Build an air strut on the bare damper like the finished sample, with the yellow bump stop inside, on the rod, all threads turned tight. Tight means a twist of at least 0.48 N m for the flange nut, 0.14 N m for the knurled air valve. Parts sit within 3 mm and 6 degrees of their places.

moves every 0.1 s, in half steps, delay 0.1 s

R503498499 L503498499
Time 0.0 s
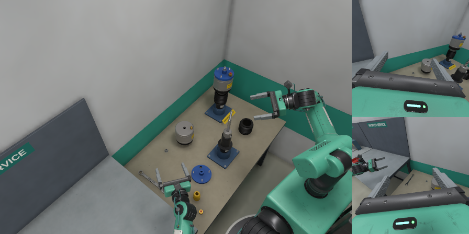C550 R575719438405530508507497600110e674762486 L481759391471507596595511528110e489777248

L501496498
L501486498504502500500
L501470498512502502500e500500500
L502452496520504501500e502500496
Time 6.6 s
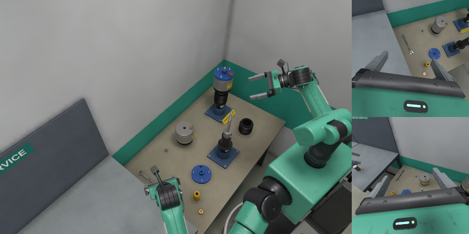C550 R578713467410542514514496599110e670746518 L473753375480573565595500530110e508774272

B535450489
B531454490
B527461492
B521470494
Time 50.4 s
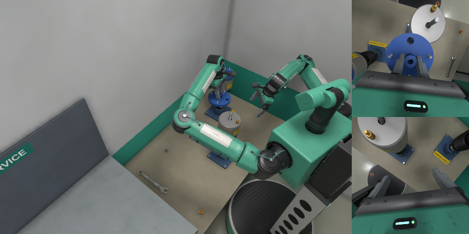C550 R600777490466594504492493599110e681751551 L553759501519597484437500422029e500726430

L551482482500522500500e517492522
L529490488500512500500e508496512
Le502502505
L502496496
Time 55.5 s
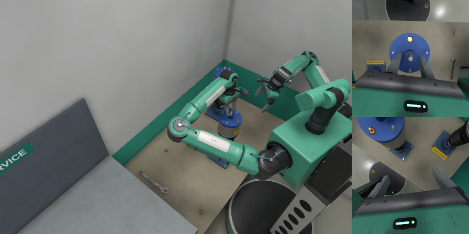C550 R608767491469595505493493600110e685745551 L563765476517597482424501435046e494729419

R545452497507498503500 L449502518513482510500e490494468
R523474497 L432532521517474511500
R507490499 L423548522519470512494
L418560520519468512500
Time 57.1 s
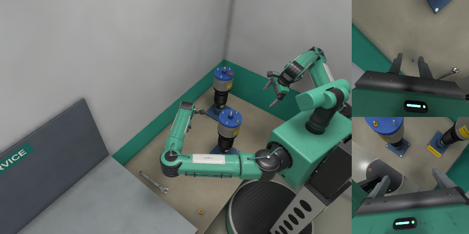C550 R615759491467594509493488599110e692738550 L501816488501599516503516401040e485751390

L432586502504466502500
L433588500504468502500
L435588499502468501500
L438590498496468498500
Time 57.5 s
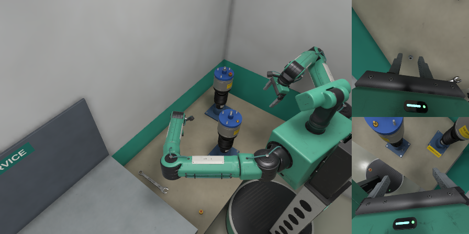C550 R615759491467594509493488599110e692738550 L486835489496598518527518405040e485758389

L440592494491468496500
L443592491485470494500
L448590489482472492500e515540563
L461578490483478493500
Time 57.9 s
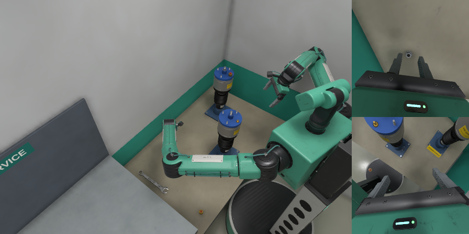C550 R615759491467594509493488599110e692738550 L473855487497600509548509413040e486766396

L475558492486484496500
L490530493492492499500
hold
hold
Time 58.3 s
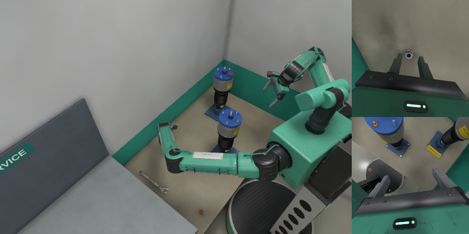C550 R615759491467594509493488599110e692738550 L468865486500600500557500418040e489772405

hold
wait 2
L502496501
L501496503
hold
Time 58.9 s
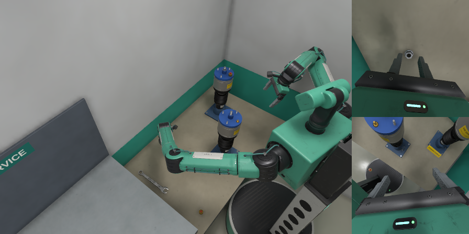C550 R615759491467594509493488599110e692738550 L468865486500600500557500418040e489772405

hold
hold
L500496500500508500500
L498496499500518500500
L498502499500524500500
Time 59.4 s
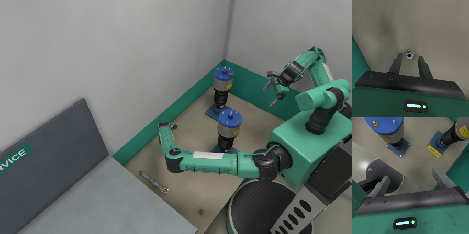C550 R615759491467594509493488599110e692738550 L467865486500600500555500417040e489772405

L498510499500526500500
L498528499500522500500
L500540500500514500500
L503536499
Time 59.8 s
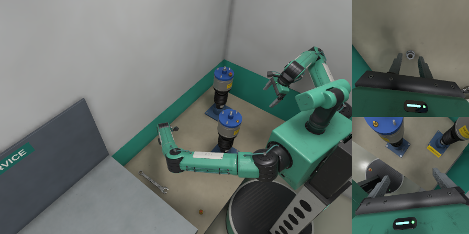C550 R615759491467594509493488599110e692738550 L466868487500600500540500408040e490774406

L502522501
L501508498500500500500
L501508498
hold
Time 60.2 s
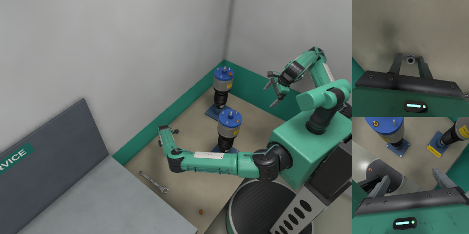C550 R616758491467594509493488599110e691738550 L466872487500600501537501407040e491777408

hold
L501500498
L501492498
R501498498
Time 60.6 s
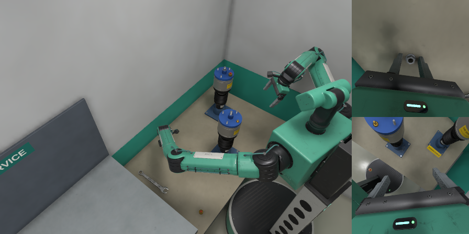C550 R615759491467594509493488599110e692738550 L466872487500600500537500407040e491777408

L503492499
hold
L503496499500500500467
hold
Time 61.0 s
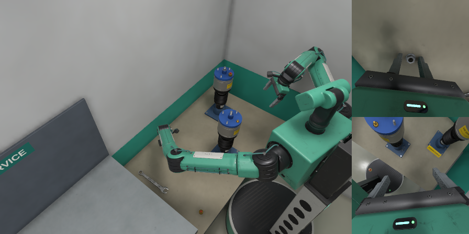C550 R615758491467594509493488599110e691738550 L466872487500600500537500407040e491776407

hold
hold
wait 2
L501482498
L501458498
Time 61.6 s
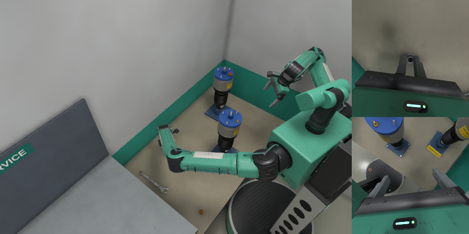C550 R615759491467594509493488599110e691738550 L466872487500600500537500407018e491776407

L507428499505498504500
L519408497513492510500
L530396495521488513500
L540394493524486515500e482446429
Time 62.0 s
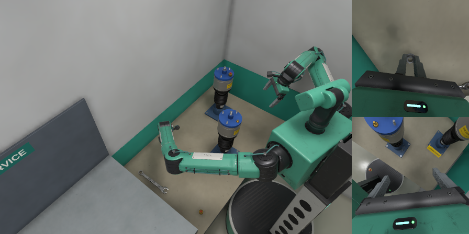C550 R615759491467594509493488599110e691738550 L467862487498600502538503408018e488769401

L549396492523482512500
L555398493522480509500
L557400494517480507500
L560402493512480503500
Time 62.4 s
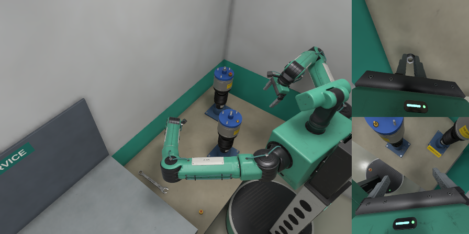C550 R615759491467594509493488599110e691738550 L478838485486597520549524416018e485759386

L562404491507480499500
L565406490506478496500
L567408489504478495500e498468499
L570408488504478495500e500464504
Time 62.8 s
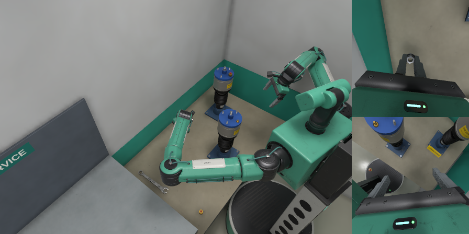C550 R615759491467594509493488599110e691738550 L491818483483596524561530426018e484753380

L574410490502478494500
L576412491503476493500
L576414489503476493500
L579416488504478495500
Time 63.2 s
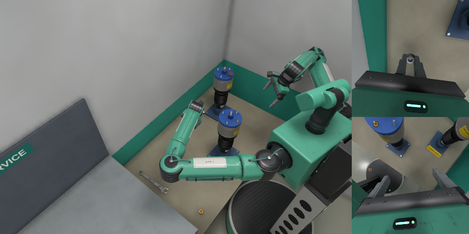C550 R615759491467594509493488599110e691738550 L506799481483596524574529439018e484747381

L582418487504478495500
L583420487505476493500
L584422486501476492500e507458544
L588424487498476490500e509452551
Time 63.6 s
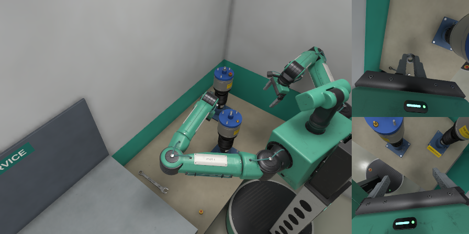C550 R615759491467594509493488599110e691738550 L523782478483595524584527453018e485740387

L591428486492476488500e514448560
L593432485487476484500e520448567
L598436485484476482500
L599442485478478480500
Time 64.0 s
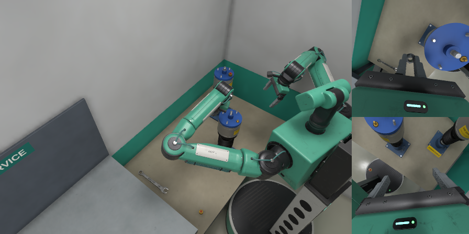C550 R615759491467594509493488599110e691738550 L541767475488598517593517467018e488729399

L593452485477482482500
L577468487484488487500
L552484489490492492500
hold
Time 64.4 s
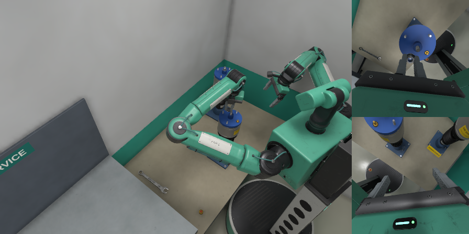C550 R616759491467594509493488599110e691738550 L560757473498600502598502479018e493721412

L505498498
hold
L501498498
hold
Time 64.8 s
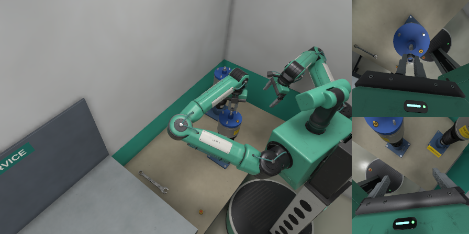C550 R615759491467594509493488599110e691738550 L563757472500600500598500480018e494720414

hold
hold
L502500496
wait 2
L501498498
L502500501
L504508510
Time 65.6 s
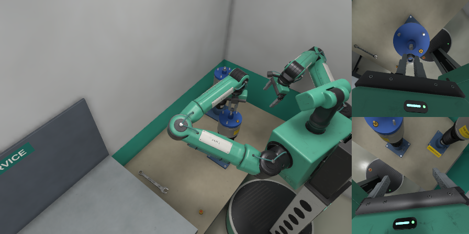C550 R615759491467594509493488599110e691738550 L563757472500600500598500480018e494720414

L509518519
L508524516
L506524507
L503520499
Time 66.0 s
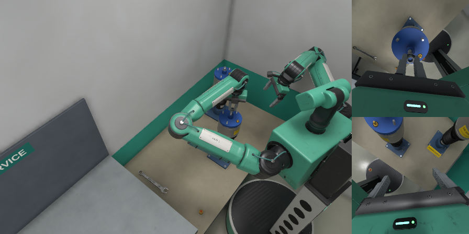C550 R616759491467594509493488599110e691738550 L564761475500600500598500480018e495722417

L502516496e500504500
L501510498
hold
hold
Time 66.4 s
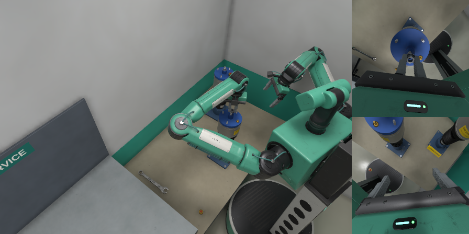C550 R616758491467594509493488599110e691738550 L565763475500600501598500480018e495722417

L501500498
L500496500
L500498500
L498500499
hold
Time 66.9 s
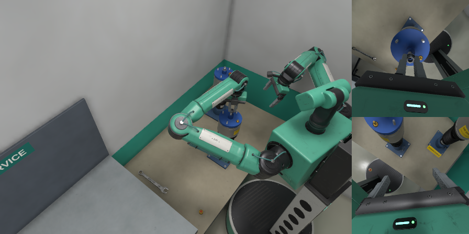C550 R615759491467594509493488599110e691738550 L564763476500600500598500480018e495722417

L498500495
L500498494
L503498493
L505498493
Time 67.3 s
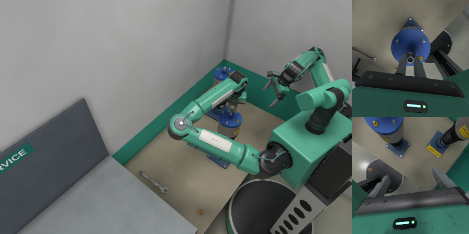C550 R616759491467594509493488599110e691738550 L564764475500600500598500480018e494723417

L507498494
L509498495
L508498497
L507498499
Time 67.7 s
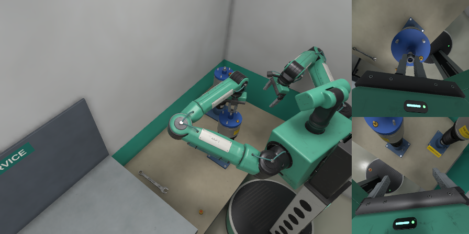C550 R615759491467594509493488599110e691738550 L564764475499600501598501480018e495722417

L506498500
L504500502
L500500500
L499498497
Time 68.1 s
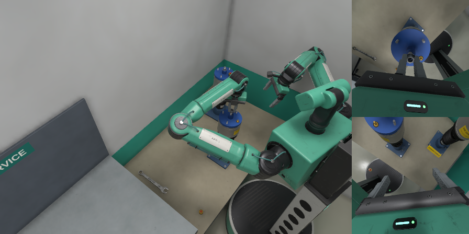C550 R615758491467594509493488599110e691738550 L564764476499600500598501480018e495722418

L500498496
L502500494
L505502498
hold
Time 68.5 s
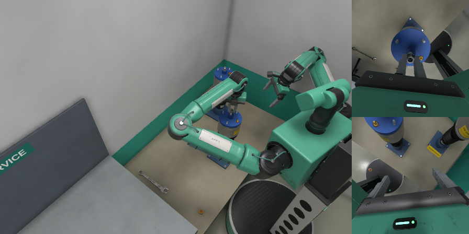C550 R615759491467594509493488599110e691738550 L564764475500600500598500480018e495723417

hold
hold
L503506497
L503514497
L502518496
